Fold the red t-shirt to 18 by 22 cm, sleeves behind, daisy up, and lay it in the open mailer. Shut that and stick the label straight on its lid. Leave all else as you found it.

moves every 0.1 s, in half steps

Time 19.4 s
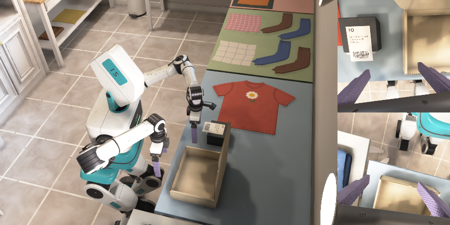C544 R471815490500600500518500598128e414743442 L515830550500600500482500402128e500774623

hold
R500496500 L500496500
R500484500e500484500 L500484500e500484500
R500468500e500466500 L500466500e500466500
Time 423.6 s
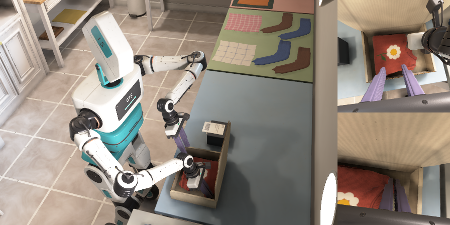C544 R527861474542590488471500404005e440780440 L500822514530594482470492405042e519747590

R497502488
R497502490
R498502492
R500502494
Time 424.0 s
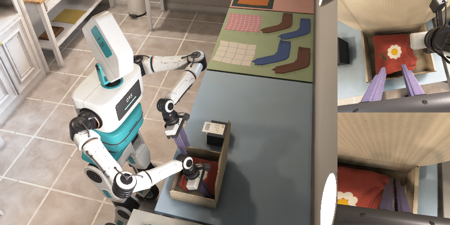C544 R526861472542590488471501404005e439780439 L500822514530594482470492405042e519747590

R500502494
R500502494
hold
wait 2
R500500498
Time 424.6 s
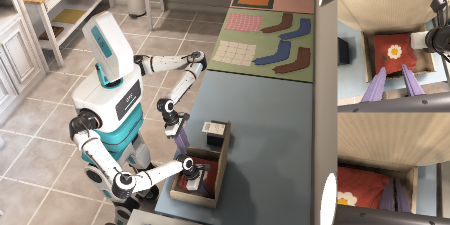C544 R526861472542590488471501404005e439780439 L500822514530594482470492405042e519747590

R500496498
R500492498
R500488500
R498486500
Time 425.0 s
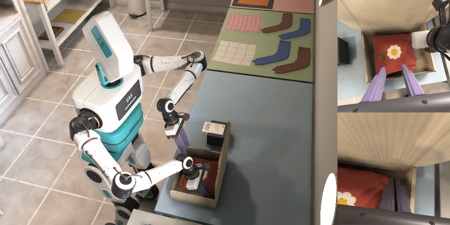C544 R526860471542590488471500404005e438779438 L500822514530594482470492405042e519747590

R498482498
R498476496
R496472496
R494468496502500500500
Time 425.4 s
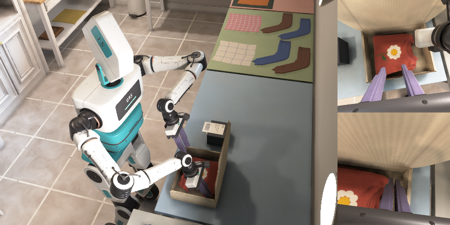C544 R525854471542590488471500404005e437777437 L500822514530594482470492405042e519747590

R494464492504500502500
R489460491506500504500
R487460487506498504500
R485458485508498501500
